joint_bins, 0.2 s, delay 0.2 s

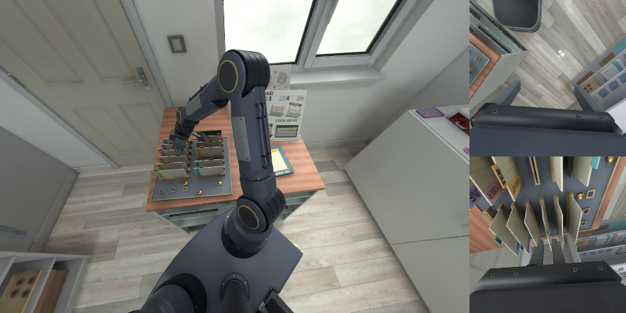R joints 3 32 -3 102 10 28 -60, 529 -178 156, 30 35 -89, -70 71 5, 16. L joints 3 19 -9 82 -17 75 -8, 471 358 301, 0 0 -100, 0 100 0, 110. Torso joints 575. Base. Head -46 56. Camera 23 -51 757, 39 -40 -83, -72 -69 0

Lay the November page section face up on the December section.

126 134 126 126 128 125 127 36 128 128 128 128 128 128 128 255 128 128 128 128 128 128
